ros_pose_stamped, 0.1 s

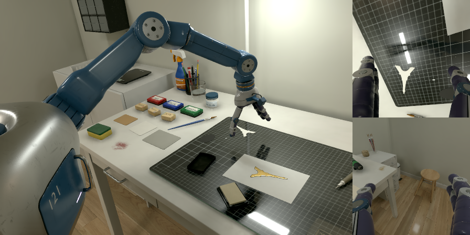R 595 -407 189, 91 -32 -27, -30 -95 10, 126, tips 0 -75 146, 12 74 147, -12 74 147. L 612 507 73, 9 5 -99, -88 -45 -11, 126, tips 0 77 144, 12 -75 148, -12 -73 149. Camera 421 -389 579, -7 89 -45, 99 1 -12
right_pose: {position: {x: 0.5952, y: -0.4068, z: 0.1888}, orientation: {x: 0.792, y: -0.093, z: 0.589, w: 0.132}}
right_gripper: {position: 0.1261}
right_thumb: {thumb_x: 0.0000, thumb_y: -0.0749, thumb_z: 0.1456}
right_index: {index_x: 0.0115, index_y: 0.0736, index_z: 0.1467}
right_middle: {middle_x: -0.0115, middle_y: 0.0736, middle_z: 0.1467}
left_pose: {position: {x: 0.6122, y: 0.5067, z: 0.0726}, orientation: {x: -0.852, y: 0.520, z: -0.027, w: 0.047}}
left_gripper: {position: 0.1261}
left_thumb: {thumb_x: 0.0000, thumb_y: 0.0768, thumb_z: 0.1440}
left_index: {index_x: 0.0115, index_y: -0.0753, index_z: 0.1478}
left_middle: {middle_x: -0.0115, middle_y: -0.0726, middle_z: 0.1490}

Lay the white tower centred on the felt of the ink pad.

right_pose: {position: {x: 0.5949, y: -0.4066, z: 0.1886}, orientation: {x: 0.792, y: -0.094, z: 0.589, w: 0.133}}
left_pose: {position: {x: 0.6118, y: 0.5077, z: 0.0719}, orientation: {x: -0.852, y: 0.520, z: -0.027, w: 0.047}}
left_thumb: {thumb_x: 0.0000, thumb_y: 0.0688, thumb_z: 0.1451}
left_index: {index_x: 0.0115, index_y: -0.0673, index_z: 0.1478}
left_middle: {middle_x: -0.0115, middle_y: -0.0676, middle_z: 0.1480}
